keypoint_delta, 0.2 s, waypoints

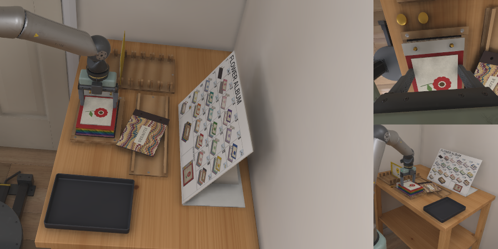R -156 1040 1053, 0 100 0, 100 0 2, 95. Camera 1093, 10 72 69, 99 -13 0

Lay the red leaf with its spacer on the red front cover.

R504480497512500501493499503
